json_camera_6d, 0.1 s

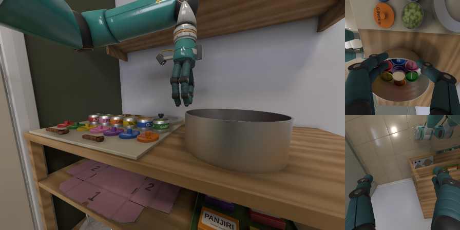R 388 -74 -183, 0 99 15, -82 -9 56, 126, tips 0 -75 146, 12 74 147, -12 74 147. L 39 -43 322, 4 99 13, 38 -14 92, 59, tips 0 39 145, 12 -38 146, -12 -38 147. Base. Head 34 9. Camera 120, 0 -99 -15
{"right": {"position": [0.388, -0.074, -0.183], "rotation": [-0.566, 0.124, -0.815, -0.824, -0.091, 0.558], "gripper": 0.126, "thumb": [0.000, -0.075, 0.146], "index": [0.012, 0.074, 0.147], "middle": [-0.012, 0.074, 0.147]}, "left": {"position": [0.039, -0.043, 0.322], "rotation": [-0.926, -0.016, 0.378, 0.377, -0.139, 0.916], "gripper": 0.059, "thumb": [0.000, 0.039, 0.145], "index": [0.012, -0.038, 0.146], "middle": [-0.012, -0.038, 0.147]}, "base": [0.000, 0.000, 0.000], "head": [0.601, 0.150]}

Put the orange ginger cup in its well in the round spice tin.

{"right": {"position": [0.388, -0.075, -0.183], "rotation": [-0.566, 0.124, -0.815, -0.824, -0.090, 0.559], "gripper": 0.126, "thumb": [0.000, -0.075, 0.146], "index": [0.012, 0.074, 0.147], "middle": [-0.012, 0.074, 0.147]}, "left": {"position": [-0.010, -0.047, 0.345], "rotation": [-0.921, 0.002, 0.389, 0.385, -0.137, 0.913], "gripper": 0.063, "thumb": [0.000, 0.041, 0.145], "index": [0.012, -0.039, 0.146], "middle": [-0.012, -0.039, 0.147]}, "base": [0.000, 0.000, 0.000], "head": [0.600, 0.150]}
